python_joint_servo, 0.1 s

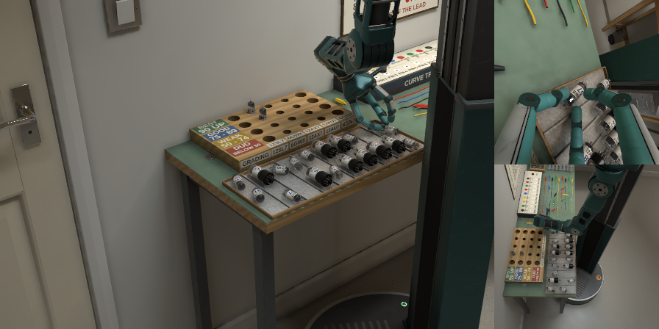R joints 79 5 71 -41 -74 -160, -4 -262 36, -52 47 -72, 31 88 35, 27, tips 0 -22 152, 19 11 152, -19 11 152. Torso joints 824. Base. Camera 450 1356 859, -4 -87 -49, -100 8 -4
arm.servo_j([1.386, 0.094, 1.238, -0.709, -1.291, -2.795])
arm.gripper.move(0.027)
arm.move_thumb(0.000, -0.022, 0.152)
arm.move_index(0.019, 0.011, 0.152)
arm.move_middle(-0.019, 0.011, 0.152)
torso.move(0.824)
base.move(0.000, 0.000, 0.000)

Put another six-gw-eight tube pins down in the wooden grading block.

arm.servo_j([1.394, 0.091, 1.213, -0.716, -1.260, -2.780])
arm.gripper.move(0.029)
arm.move_thumb(0.000, -0.023, 0.152)
arm.move_index(0.020, 0.011, 0.153)
arm.move_middle(-0.020, 0.011, 0.153)
